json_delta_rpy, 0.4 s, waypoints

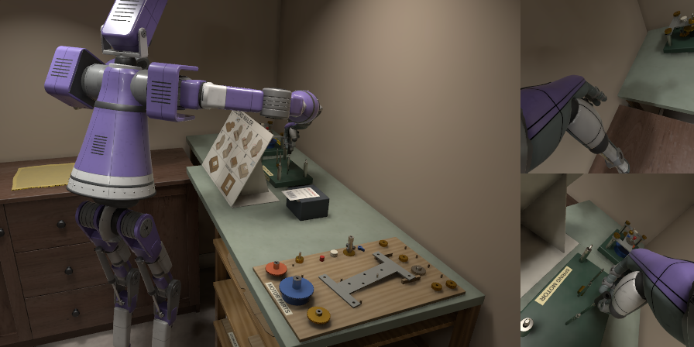R 450 -466 137, 3 2 -100, 73 68 3, 7, tips 15 36 124, 24 59 125, 6 57 125, -10 43 55. L 496 175 245, 0 0 -100, -100 0 0, 96, tips 15 12 123, 21 -106 124, 4 -106 125, -13 -107 122. Base. Camera -1165 -875 725, 87 29 -39, 33 -94 4

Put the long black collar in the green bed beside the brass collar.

{"right": {"position": {"x": -0.5, "y": 0.0, "z": -10.3}, "rotation": {"roll": -0.3, "pitch": 0.1, "yaw": 0.0}, "grip": 0.00, "thumb": {"thumb_x": 0.1, "thumb_y": 10.0, "thumb_z": -3.1}, "index": {"index_x": -0.9, "index_y": -4.9, "index_z": -1.6}, "middle": {"middle_x": 0.0, "middle_y": -4.4, "middle_z": -2.1}, "ring": {"ring_x": 0.0, "ring_y": 0.0, "ring_z": -0.1}}, "left": {"position": {"x": -0.1, "y": 0.0, "z": 0.0}}, "base": {"forward": 0.1, "left": -0.1, "turn_left": 0.0}}
